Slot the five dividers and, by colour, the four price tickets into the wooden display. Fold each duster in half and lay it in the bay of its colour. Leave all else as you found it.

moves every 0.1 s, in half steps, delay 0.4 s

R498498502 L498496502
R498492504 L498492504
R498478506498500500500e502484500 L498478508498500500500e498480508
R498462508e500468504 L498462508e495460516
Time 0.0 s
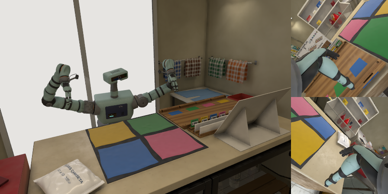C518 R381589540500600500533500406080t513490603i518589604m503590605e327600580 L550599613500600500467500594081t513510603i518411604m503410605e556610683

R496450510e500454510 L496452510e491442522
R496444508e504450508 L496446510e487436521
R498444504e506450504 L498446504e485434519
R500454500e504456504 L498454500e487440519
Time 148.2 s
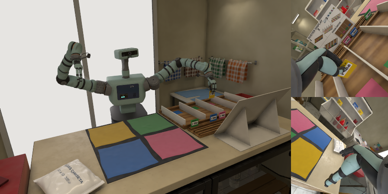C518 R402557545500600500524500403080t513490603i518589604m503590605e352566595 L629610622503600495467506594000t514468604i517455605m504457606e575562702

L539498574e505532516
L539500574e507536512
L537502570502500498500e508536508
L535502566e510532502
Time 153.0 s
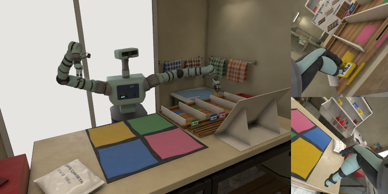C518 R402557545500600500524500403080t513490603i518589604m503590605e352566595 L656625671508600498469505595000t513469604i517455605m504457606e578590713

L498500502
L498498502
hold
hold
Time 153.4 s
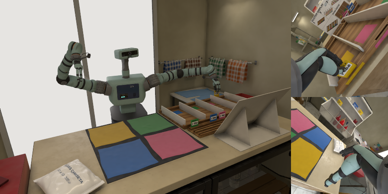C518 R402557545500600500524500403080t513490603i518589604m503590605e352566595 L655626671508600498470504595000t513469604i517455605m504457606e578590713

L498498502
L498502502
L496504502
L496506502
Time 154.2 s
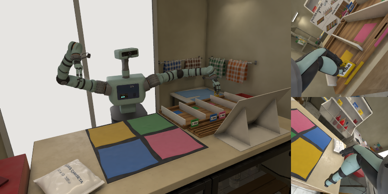C518 R402557545500600500524500403080t513490603i518589604m503590605e352566595 L655627671508600498470504595000t513469604i517455605m504457606e578591713

L496504502
L496502502
L498502502
hold
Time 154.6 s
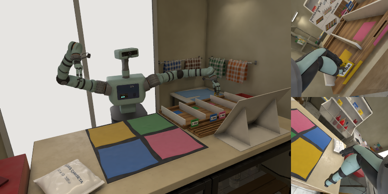C518 R402557545500600500524500403080t513490603i518589604m503590605e352566595 L656630671508600498470504595000t513469604i517455605m504457606e578592713

hold
L500498502i500502500
L498494502
L498492504
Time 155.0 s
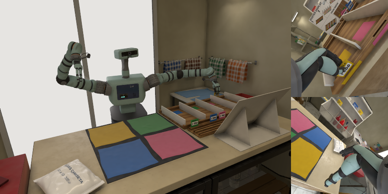C518 R402557545500600500524500403080t513490603i518589604m503590605e352566595 L655630671508600498470504595000t513469604i517455605m504457606e578592713

L498492504
L498492502
hold
hold
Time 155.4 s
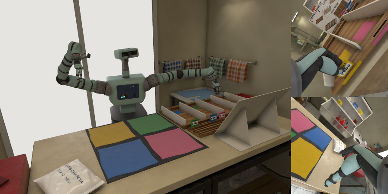C518 R402557545500600500524500403080t513490603i518589604m503590605e352566595 L655630671508600498470504595000t513469604i517455605m504457606e578592713

hold
L498498502
hold
L498500502
L498500502
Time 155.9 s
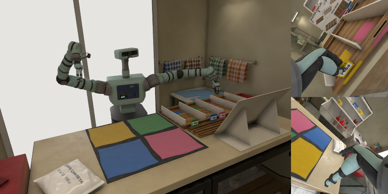C518 R402557545500600500524500403080t513490603i518589604m503590605e352566595 L655629671508600498470504595000t513469604i517455605m504457606e578592713

L498500502
hold
L498500502
hold
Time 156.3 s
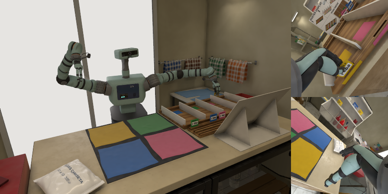C518 R402557545500600500524500403080t513490603i518589604m503590605e352566595 L655630671508600498470504595000t513469604i517455605m504457606e578592713

hold
L498498502t501496499m500502499
Lt500499500i500501500m500501500
Lt500501500i500499500m500499500
L498496502t500501500i500498500m500498500
Lt500502500i500498500m500498500
Lt500502500i500497500m500497500
Lt500506500i500494500m500493500
Lt500509500i500491500m500488499
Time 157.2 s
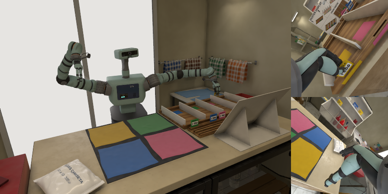C518 R402557545500600500524500403080t513490603i518589604m503590605e352566595 L655630671508600498470504595002t513470605i517454605m504456606e578592713

Lt500506500i500492500
hold
Lm500498500
hold
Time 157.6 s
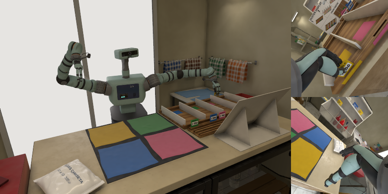C518 R402557545500600500524500403080t513490603i518589604m503590605e352566595 L656630671508600498470504595008t513472605i517451605m504452606e578592713

hold
hold
L496480502
L496462502
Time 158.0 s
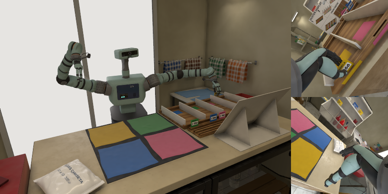C518 R402557545500600500524500403080t513490603i518589604m503590605e352566595 L656630671508600498470504595023t513478605i517443605m503443605e578592713

L498456502
L498458500500498502500
L494460490502494504500
L493458480502490504500
L492458464502486508500
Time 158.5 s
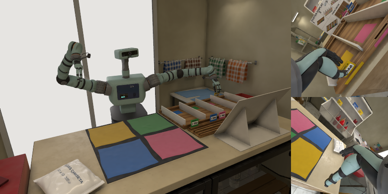C518 R402557545500600500524500403080t513490603i518589604m503590605e352566595 L655625671508600498470504595023t513478605i517443605m503443605e578591713

L488462449502482510500
L485474439502486506500
L483486437500494502500
L481494435
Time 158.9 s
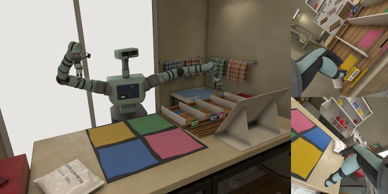C518 R402557545500600500524500403080t513490603i518589604m503590605e352566595 L655617667505600499464502593023t513478605i517443605m503443605e579586712

L479496431
L475496425
L474496419
L472496413
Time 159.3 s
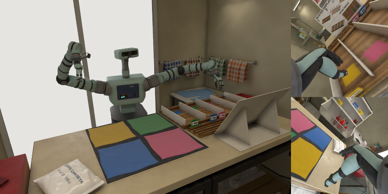C518 R402557545500600500524500403080t513490603i518589604m503590605e352566595 L652613654500600501456500590023t513478605i517443605m503443605e580582708

L470496409
L468496404
L468498404
L468498404
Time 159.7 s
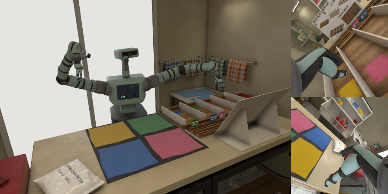C518 R402557545500600500524500403080t513490603i518589604m503590605e352566595 L647613636500600501456500590023t513478605i517443605m503443605e582579703

L468498406
L468498410
L470496413
L472496417
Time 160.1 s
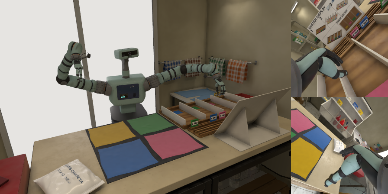C518 R402557545500600500524500403080t513490603i518589604m503590605e352566595 L641613614500600501456500590023t513478605i517443605m503443605e585576692

L475498425e499488434
L479498431
L479496437498500500500
L481500443
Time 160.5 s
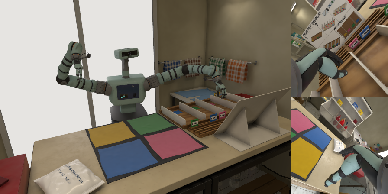C518 R402557545500600500524500403080t513490603i518589604m503590605e352566596 L635613593500600501456500590023t513478605i517443605m503443605e587574678

L484500449
L488504453
L488510459
L488516463
